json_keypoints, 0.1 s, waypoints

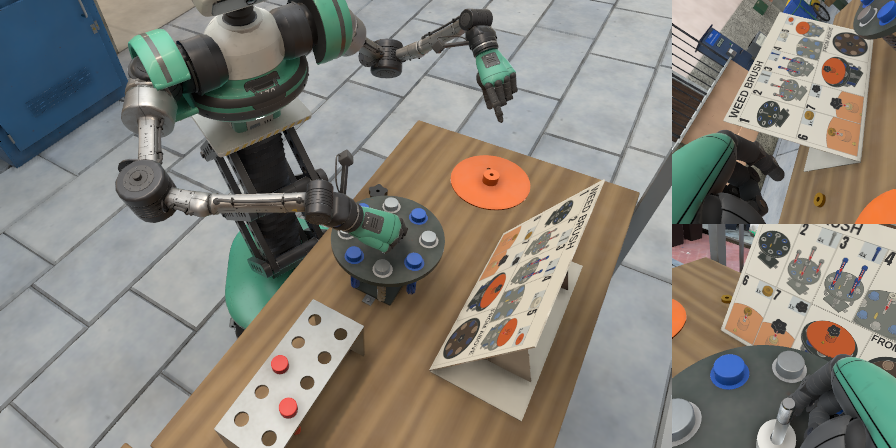R 543 43 162, -28 34 -90, 78 63 0, 17, tips 16 25 124, 15 69 125, 7 45 65, -10 42 57, -21 41 52. L 426 456 225, 37 9 -92, -82 49 -28, 51, tips 15 -1 125, 15 -91 125, 6 -44 74, -10 -40 67, -22 -39 60. Base. Camera 1066 -374 966, -57 32 -76, 54 84 -5
{"right": {"points": [576.6, 2.0, 269.2, 528.8, 31.9, 161.8, 557.4, 54.9, 161.7], "thumb": [15.7, 25.1, 124.2], "index": [15.1, 69.0, 125.2], "middle": [6.7, 44.6, 65.1], "ring": [-9.8, 42.2, 57.3], "little": [-21.3, 41.0, 52.2]}, "left": {"points": [381.1, 445.9, 335.6, 396.4, 473.9, 214.6, 454.6, 438.9, 234.6], "thumb": [15.4, -1.4, 124.7], "index": [15.4, -90.7, 125.5], "middle": [6.4, -43.8, 74.3], "ring": [-9.7, -40.1, 66.5], "little": [-21.6, -39.3, 60.0]}, "base": [0.0, 0.0, 0.000]}

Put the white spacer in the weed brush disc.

{"right": {"points": [576.8, 2.1, 268.6, 524.4, 28.4, 161.2, 562.1, 58.6, 161.0], "thumb": [14.8, 16.0, 124.2], "index": [15.1, 77.0, 125.2], "middle": [6.7, 43.6, 71.1], "ring": [-9.8, 41.2, 61.3], "little": [-21.3, 40.0, 56.2]}, "left": {"points": [431.8, 493.4, 268.9, 418.3, 488.5, 146.3, 468.4, 461.6, 155.4], "thumb": [15.4, -11.4, 124.7], "index": [15.4, -81.8, 125.4], "middle": [6.4, -43.7, 75.0], "ring": [-9.7, -40.2, 66.4], "little": [-21.3, -38.7, 60.9]}, "base": [-0.1, 0.5, 0.000]}
